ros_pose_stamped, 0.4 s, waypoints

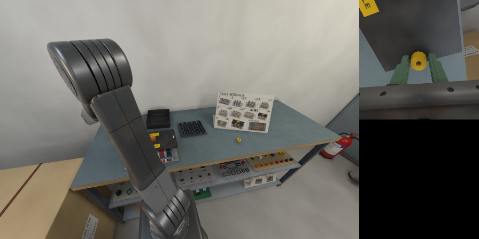R 434 220 159, 1 0 -100, -98 21 -1, 32. Base. Head -11 38. Camera -84 -15 684, 77 -15 -62, -19 -98 0
pose: {position: {x: 0.4344, y: 0.2197, z: 0.1585}, orientation: {x: -0.629, y: 0.777, z: -0.003, w: 0.002}}
gripper: {position: 0.0325}
base: {forward: 0.0000, left: 0.0000, turn_left: 0.000}
head: {pan: -0.192, tilt: 0.662}

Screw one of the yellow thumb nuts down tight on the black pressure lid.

pose: {position: {x: 0.4341, y: 0.2197, z: 0.1580}, orientation: {x: -0.904, y: 0.429, z: -0.002, w: 0.002}}
base: {forward: 0.0000, left: -0.0003, turn_left: 0.000}
head: {pan: -0.181, tilt: 0.662}
